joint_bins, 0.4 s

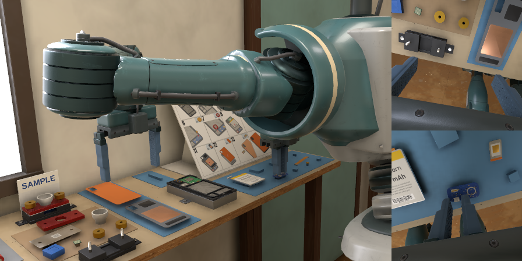R joints 89 46 -109 132 -103 76 -87, 309 -149 32, -1 0 -100, -9 -100 0, 15. L joints 127 79 -122 129 -83 89 -132, 335 322 154, 0 0 -100, 0 -100 0, 110. Torso joints 354. Base. Camera -340 779 415, 71 -67 -23, -69 -72 -4

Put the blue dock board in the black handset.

123 127 125 126 122 125 128 35 128 128 128 128 128 128 128 255 128 128 128 128
